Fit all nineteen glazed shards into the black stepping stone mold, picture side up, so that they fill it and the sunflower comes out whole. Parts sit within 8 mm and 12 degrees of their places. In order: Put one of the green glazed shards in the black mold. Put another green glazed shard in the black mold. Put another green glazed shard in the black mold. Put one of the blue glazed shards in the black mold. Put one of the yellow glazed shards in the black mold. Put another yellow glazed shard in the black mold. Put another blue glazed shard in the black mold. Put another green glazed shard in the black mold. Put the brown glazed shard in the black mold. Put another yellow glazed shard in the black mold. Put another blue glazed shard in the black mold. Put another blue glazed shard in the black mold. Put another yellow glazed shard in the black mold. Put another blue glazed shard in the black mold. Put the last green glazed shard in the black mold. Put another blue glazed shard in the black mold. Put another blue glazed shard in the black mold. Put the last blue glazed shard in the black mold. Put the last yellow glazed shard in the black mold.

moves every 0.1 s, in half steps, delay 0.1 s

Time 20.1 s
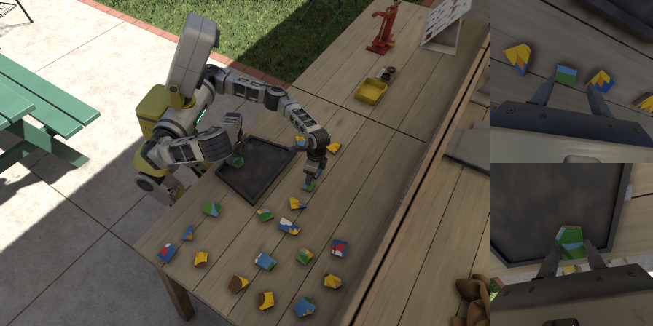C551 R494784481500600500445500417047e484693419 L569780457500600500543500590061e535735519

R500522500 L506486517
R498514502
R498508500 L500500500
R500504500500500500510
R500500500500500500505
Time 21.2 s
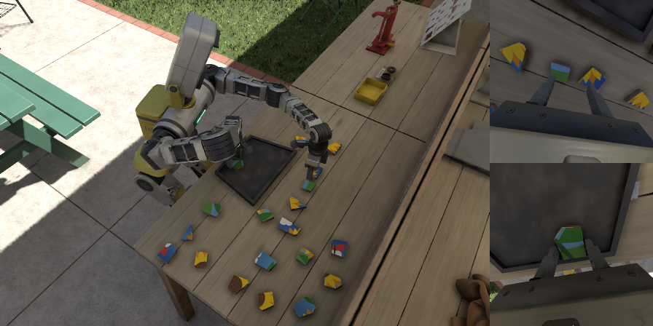C551 R494787481500600500445500416052e486694420 L570777460500600500543500590061e537734523

R516468472500476500516
R531476446500454500500
R547484424500434500500
R557492405500422500500
R559498399500416500500
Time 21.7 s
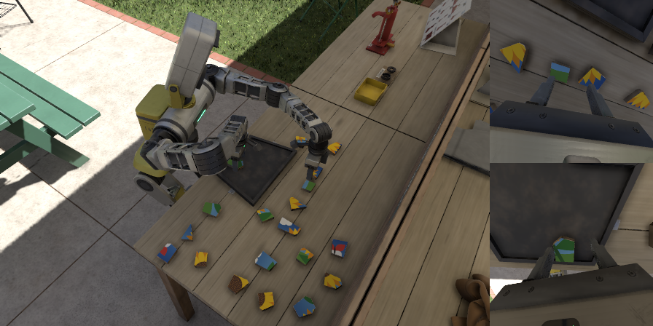C551 R500779471500600500474500403068e479697407 L570777460500600500543500590061e537734523

R561500396498412500500e462538439
R563502396498412498500e464534451
R562502394500412498500e468536458
R562500394500412500500
R563500396498412500500
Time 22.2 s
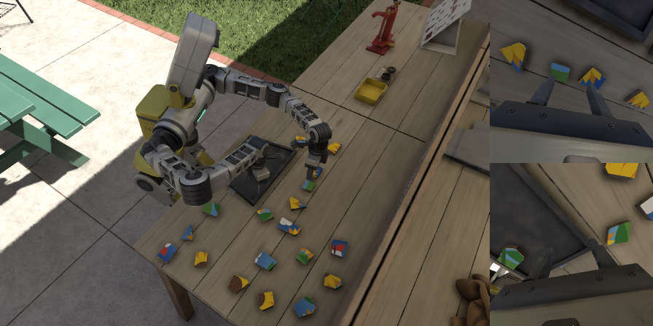C551 R517779443500600501550501413068e470708391 L570777460500600500543500590061e537734523

R563500396498412498500
R563500396500412498500
R563500396500412498500
R563500396500410498500e515516505
R563502398500410500500
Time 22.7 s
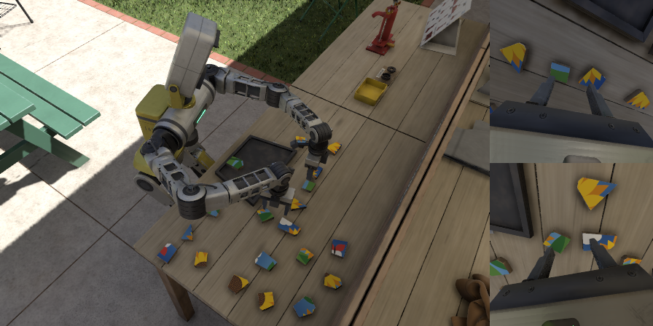C551 R534779415500600501597500475068e468717386 L570777460500600500543500590061e537734523

R562508400498414498500
R560514403498416498500
R556516412500422498500
R550518423500430498500
R540516440498444498500
